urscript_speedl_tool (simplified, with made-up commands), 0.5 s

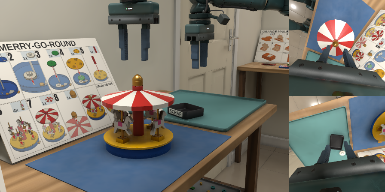R 171 112 947, 1 100 0, -59 0 -81, 44. L -24 64 730, 0 100 -1, -93 0 37, 42. Base. Camera 293, 0 22 98, 100 1 0

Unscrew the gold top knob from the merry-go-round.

right: speedl(in_tool([0.000, 0.000, 0.000, 0.00, 0.00, 0.00]), a=5)
right: rq_move(154)
left: speedl(in_tool([-0.004, -0.009, 0.102, -0.01, 0.01, 0.54]), a=5)
left: rq_move(159)
set_base([0.000, 0.000, 0.000])
